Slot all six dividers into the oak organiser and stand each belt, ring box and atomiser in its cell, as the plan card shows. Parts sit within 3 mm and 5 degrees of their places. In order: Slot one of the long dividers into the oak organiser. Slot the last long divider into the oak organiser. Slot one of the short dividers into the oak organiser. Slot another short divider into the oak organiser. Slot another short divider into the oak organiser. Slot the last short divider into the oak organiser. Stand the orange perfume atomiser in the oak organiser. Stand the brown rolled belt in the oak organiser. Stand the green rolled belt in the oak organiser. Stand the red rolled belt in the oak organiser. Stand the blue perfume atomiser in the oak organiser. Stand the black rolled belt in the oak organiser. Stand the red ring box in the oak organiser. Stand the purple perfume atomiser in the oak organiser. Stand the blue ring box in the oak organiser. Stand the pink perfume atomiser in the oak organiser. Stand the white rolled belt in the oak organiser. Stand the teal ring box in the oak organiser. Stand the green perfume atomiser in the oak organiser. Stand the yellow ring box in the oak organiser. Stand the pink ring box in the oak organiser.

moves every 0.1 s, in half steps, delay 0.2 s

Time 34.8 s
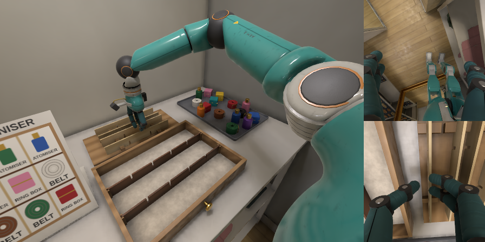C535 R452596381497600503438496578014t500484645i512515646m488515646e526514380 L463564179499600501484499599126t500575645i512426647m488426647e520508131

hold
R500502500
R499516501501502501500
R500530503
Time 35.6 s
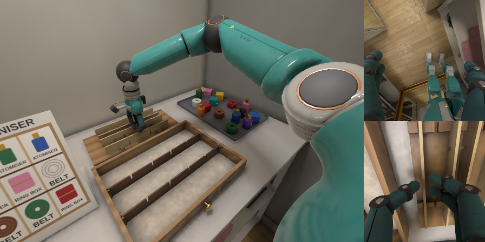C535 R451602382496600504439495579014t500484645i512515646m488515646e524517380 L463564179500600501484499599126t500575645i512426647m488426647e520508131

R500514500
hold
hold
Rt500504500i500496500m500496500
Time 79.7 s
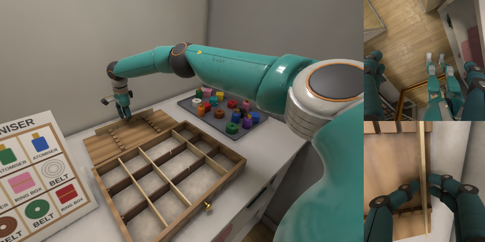C535 R430607409489598514439482577013t500484645i512515646m488515646e501531367 L463563179499600501484499599126t500575645i512426647m488426647e521507131

Rt500504500i500497500m500496500
Ri500496500
Rt500504500i500496500m500495500
Rt500504500i500496500m500495500
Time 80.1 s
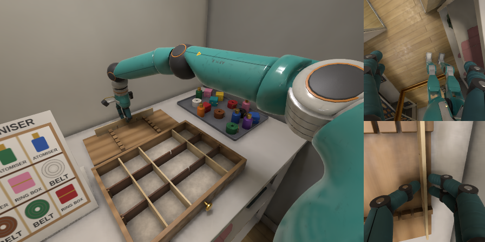C535 R430607409489598514439482577010t500486645i512513646m488513646e501531366 L463563179499600501484499599126t500575645i512426647m488426647e521507131

Rt500504500i500496500m500495500
Rt500504500i500496500m500495500
Rt500501500i500499500m500499500
Rt500504498i500498499m500497498
Rt500507497i500495498m500494497
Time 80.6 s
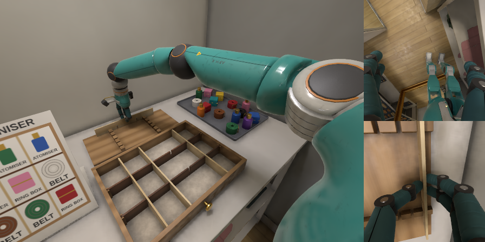C535 R430607409488598514439482577002t500489646i512509647m488509647e501531366 L463563179499600501484499599126t500575645i512426647m488426647e521507131

Rt500509496i500494497m500493497
hold
Ri500494497m500493497
hold
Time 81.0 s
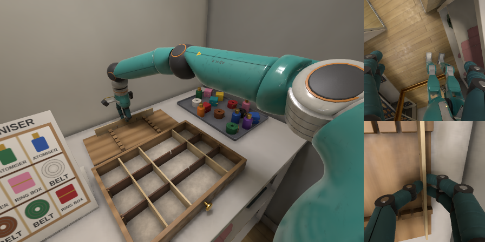C535 R430607409489598514439482577001t500490645i512509646m488508647e501531366 L463563179499600501484499599126t500575645i512426647m488426647e521507131

Ri500494498
hold
R500496500t500511495i500492497m500491496
R500478500t500518490i500486494m500485493
R503454497500498500500t500524486i500482491m500481490
R513438488500492500500
R524436479500484500500i500482491
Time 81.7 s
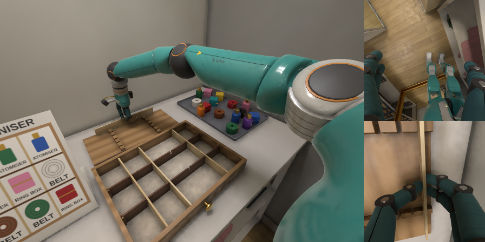C535 R430606409489598514439482577000t500491645i512508646m488508646e501530367 L463563179499600501484499599126t500575645i512426647m488426647e521507131

R536456465500474500500m500481491
R546482453499466499500e568452533
R551496449497464500500e567460529
R551498449497464500500
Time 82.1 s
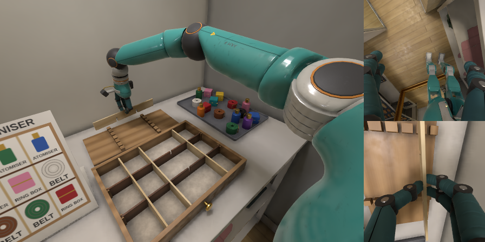C535 R434593404487598513431481569000t500492645i512508646m488507646e512519373 L463563179499600501484499599126t500575645i512426647m488426647e521507131

R552500450497462497500
R554500449497462497500
R551500449499464499500
R551500449499464499500
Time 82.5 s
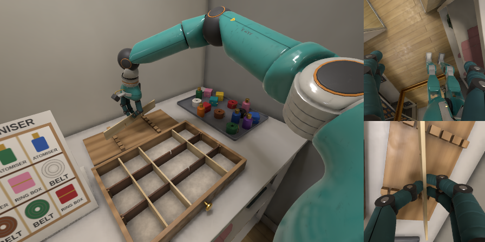C535 R445592394484598509414482548000t500492645i512508646m488507646e525511379 L463563179499600501484499599126t500575645i512426647m488426647e521507131

R551502449499462499500
R551500452499464499500
R552500450500464497500
R551500449500462497500
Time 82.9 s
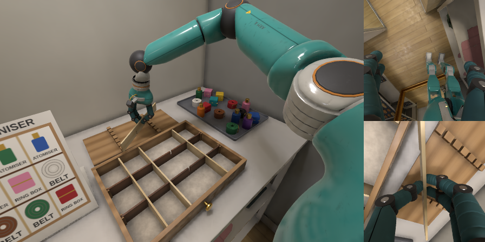C535 R456593383483598504404482522000t500492645i512508646m488507646e536507381 L463563179499600501484499599126t500575645i512426647m488426647e521507131

R551500449499462499500
R551500449499464499500
R549500450500464497500
R549500450500464497500e533496500
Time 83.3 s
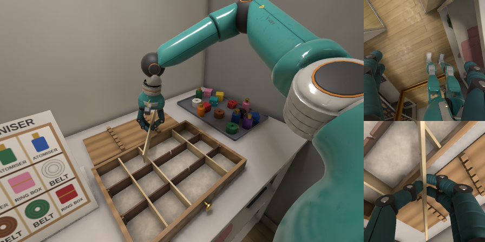C535 R467593372483599500402483495000t500492645i512508646m488507646e545504382 L463563179499600501484499599126t500575645i512426647m488426647e521507131

R549500450499464499500e535498500
R551500449499462499500
R552500447500462497500
R549500450500464497500
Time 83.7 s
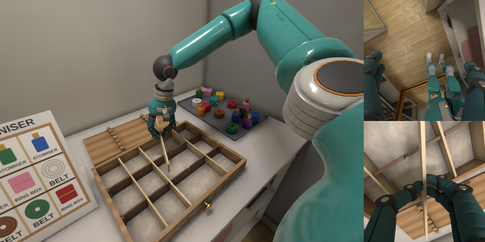C535 R478593362485599496406485469000t500492645i512508646m488507646e553503382 L463563179499600501484499599126t500575645i512426647m488426647e521507131

R546500453500466497500
R542502457500468500500
R531506469500478500500
R519510483499486499500
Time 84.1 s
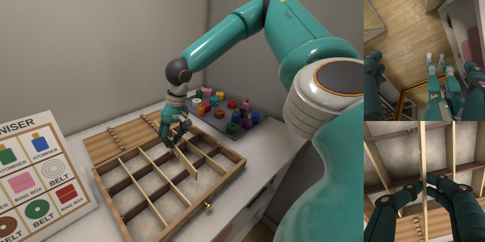C535 R489593351488599493418486445000t500492645i512508646m488507646e558501381 L463563179499600501484499599126t500575645i512426647m488426647e521507131

R509508492
hold
hold
hold
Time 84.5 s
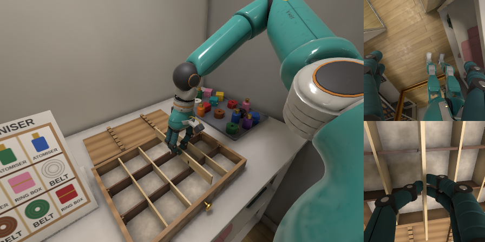C535 R494594346489599491425486435000t500492645i512508646m488507646e560501381 L463563179499600501484499599126t500575645i512426647m488426647e521507131

R499502501
R499508501
R500512500500498500500
R500510500
R500510500
